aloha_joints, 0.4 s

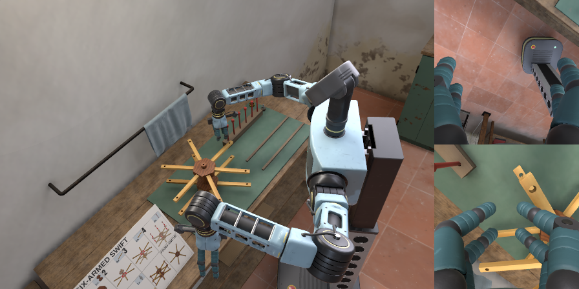R joints 59 52 -58 90 71 -94 -83, 520 -296 209, 3 1 -100, -42 91 0, 23, tips 19 -20 131, 19 19 131, -19 19 131, -19 -19 131. L joints 2 120 14 98 -57 99 -76, 390 419 482, 0 0 -100, 0 -100 0, 112, tips 19 66 131, 19 -66 131, -19 -66 131, -19 66 131. Torso joints 787. Base. Camera 199 839 1404, 20 -65 -73, -98 -17 -11
[0.034, 2.102, 0.236, 1.718, -0.998, 1.727, -1.320, 1.00, 0.019, 0.066, 0.131, 0.019, -0.066, 0.131, -0.019, -0.066, 0.131, -0.019, 0.066, 0.131, 1.024, 0.901, -1.019, 1.565, 1.233, -1.638, -1.447, 0.20, 0.019, -0.020, 0.131, 0.019, 0.019, 0.131, -0.019, 0.019, 0.131, -0.019, -0.019, 0.131, 0.787, 0.000, 0.000, 0.000]

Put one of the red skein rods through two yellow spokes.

[0.033, 2.102, 0.236, 1.718, -0.998, 1.727, -1.320, 1.00, 0.019, 0.066, 0.131, 0.019, -0.066, 0.131, -0.019, -0.066, 0.131, -0.019, 0.066, 0.131, 0.988, 0.967, -0.974, 1.519, 1.224, -1.606, -1.205, 0.21, 0.019, -0.019, 0.131, 0.019, 0.020, 0.131, -0.019, 0.019, 0.131, -0.019, -0.020, 0.131, 0.787, 0.000, 0.000, 0.000]
